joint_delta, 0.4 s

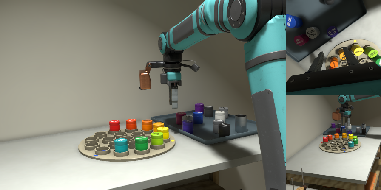R joints 9 12 89 0 79 -78, 770 -113 120, 0 1 -100, -93 36 1, 60. Camera -281 459 362, 91 -39 -17, -40 -92 -5

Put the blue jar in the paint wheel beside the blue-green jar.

R567569411497518434500
